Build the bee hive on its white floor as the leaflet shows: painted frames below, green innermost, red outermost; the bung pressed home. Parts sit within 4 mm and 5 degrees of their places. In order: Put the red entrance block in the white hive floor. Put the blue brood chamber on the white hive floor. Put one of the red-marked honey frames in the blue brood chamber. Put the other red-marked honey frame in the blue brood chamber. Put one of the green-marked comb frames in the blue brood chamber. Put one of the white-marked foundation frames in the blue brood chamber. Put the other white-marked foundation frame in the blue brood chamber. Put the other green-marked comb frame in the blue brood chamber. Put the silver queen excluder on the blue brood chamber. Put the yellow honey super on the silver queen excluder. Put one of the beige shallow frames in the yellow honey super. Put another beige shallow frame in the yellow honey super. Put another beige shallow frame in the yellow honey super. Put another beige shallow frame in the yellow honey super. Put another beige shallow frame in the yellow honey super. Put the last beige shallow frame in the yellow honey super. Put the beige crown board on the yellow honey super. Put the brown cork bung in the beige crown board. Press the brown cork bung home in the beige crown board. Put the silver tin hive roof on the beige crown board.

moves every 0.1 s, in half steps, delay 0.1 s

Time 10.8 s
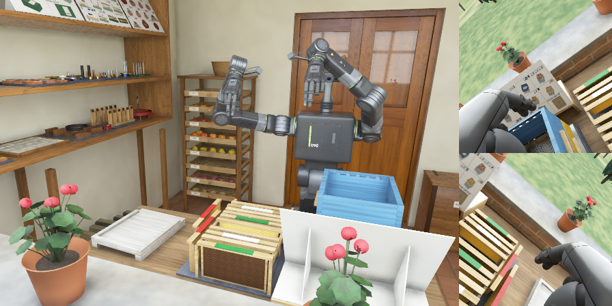C516 R506555610501600500472501404096t515488623i523606624m506606625r490540566l479539560e491569673 L577539573500600500528500596096t515512623i523394624m506394625r490460567l479461560e648538593

R514504502503504490500
R518506502505504487500e499500508
R522510502506506485500e499498510
R524510501506508483500e499498510
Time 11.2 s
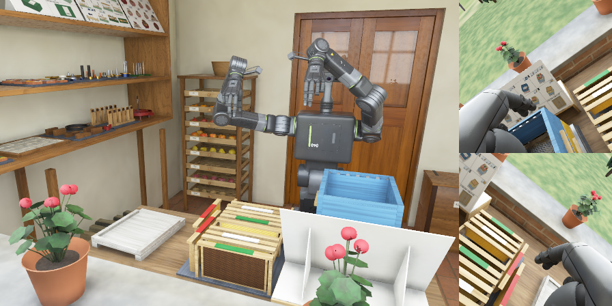C516 R508557610508600503469505405096t515488623i523606624m506606625r490540566l479539560e491569674 L577539573500600500528500596096t515512623i523394624m506394625r490460567l479461560e648538593

R527512503508510481500e499500508
R529512505510512479500e499500508
R533514506511512477500e499500508
R535514506513514474500e501496506
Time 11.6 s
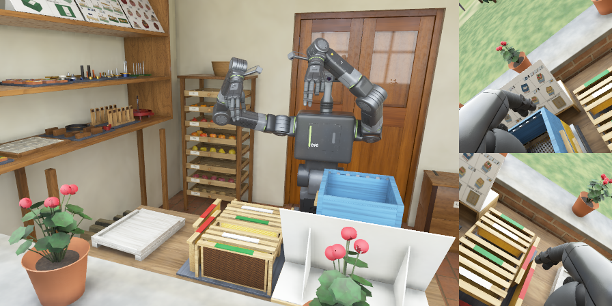C516 R514560611521597507464515408096t515488623i523606624m506606625r490540566l479539560e491568675 L577539573500600500528500596096t515512623i523394624m506394625r490460567l479461560e648538593

R535516508515516472500e499500510
R537516510519518470500e499500510
R540516512521520468500e499498510
R542514511524524465500e499498510
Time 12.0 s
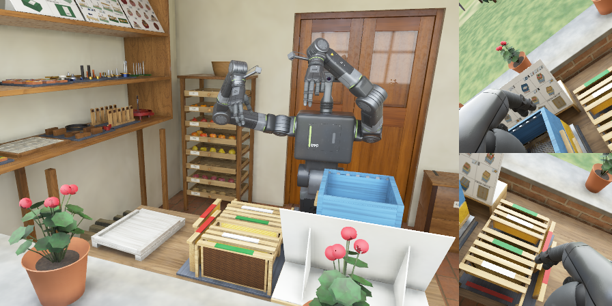C516 R521563612540590515459532415096t515488623i523606624m506606625r490540566l479539560e491568676 L577539573500600500528500596096t515512623i523394624m506394625r490460567l479461560e648538593

R540514514526526465500e499500510
R542514515530528464500e499500512
R542512519532528464500e499500512
R543510521538532464500e499498512
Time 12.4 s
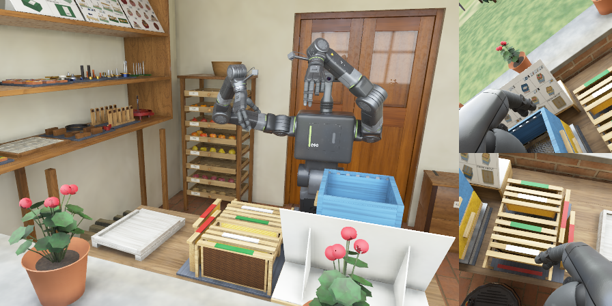C516 R529566615563575521455557431096t515488623i523606624m506606625r490540566l479539560e491567678 L577539573500600500528500596096t515512623i523394624m506394625r490460567l479461560e648538593

R541508522542534463500e499498512
R539506522546536463500e500500514
R539502522550538462500e500500514
R537500522554538464500e500500514
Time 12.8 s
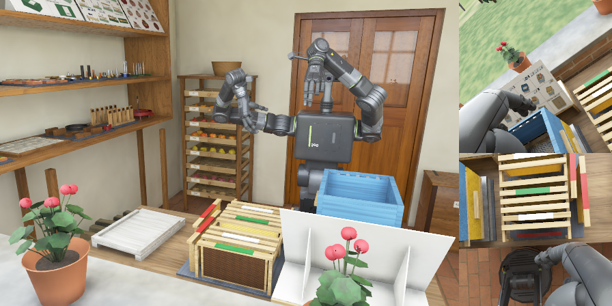C516 R537567619584550522460583461096t515488623i523606624m506606625r490540566l479539560e491567681 L577539573500600500528500596096t515512623i523394624m506394625r490460567l479461560e648538593

R535496522559538465500e499500512
R531494523565538467500e500502514
R529490525571538468500e500502514
R527486523575538470500e500502516
